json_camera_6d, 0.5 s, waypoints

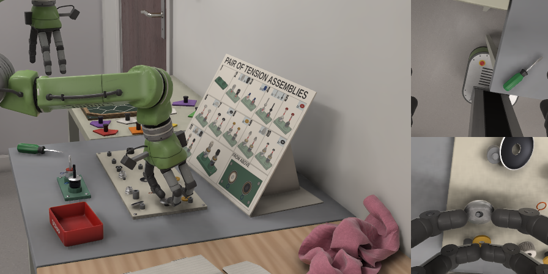R -64 126 1381, 18 88 45, -57 -28 77, 19, tips 18 -17 131, 18 18 130, -18 7 131, -18 -6 131. L -407 -189 1721, -2 95 32, 48 29 -83, 126, tips 18 74 147, 18 -74 147, -18 -74 147, -18 74 147. Base. Camera 587, 2 -95 -32
{"right": {"position": [-0.064, 0.126, 1.381], "rotation": [-0.801, 0.395, -0.450, -0.571, -0.276, 0.773], "gripper": 0.019, "thumb": [0.018, -0.017, 0.131], "index": [0.018, 0.018, 0.130], "middle": [-0.018, 0.007, 0.131], "ring": [-0.018, -0.006, 0.131]}, "left": {"position": [-0.407, -0.189, 1.721], "rotation": [0.877, -0.138, 0.459, 0.479, 0.294, -0.827], "gripper": 0.126, "thumb": [0.018, 0.074, 0.147], "index": [0.018, -0.074, 0.147], "middle": [-0.018, -0.074, 0.147], "ring": [-0.018, 0.074, 0.147]}, "base": [0.000, 0.000, 0.000]}

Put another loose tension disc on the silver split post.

{"right": {"position": [-0.082, 0.097, 1.382], "rotation": [-0.792, 0.399, -0.463, -0.585, -0.275, 0.763], "gripper": 0.005, "thumb": [0.018, -0.015, 0.130], "index": [0.018, 0.015, 0.128], "middle": [-0.018, 0.004, 0.129], "ring": [-0.018, -0.003, 0.129]}, "left": {"position": [-0.407, -0.189, 1.720], "rotation": [0.877, -0.138, 0.459, 0.479, 0.294, -0.827], "gripper": 0.126, "thumb": [0.018, 0.074, 0.147], "index": [0.018, -0.074, 0.147], "middle": [-0.018, -0.074, 0.147], "ring": [-0.018, 0.074, 0.147]}, "base": [0.000, 0.000, 0.000]}
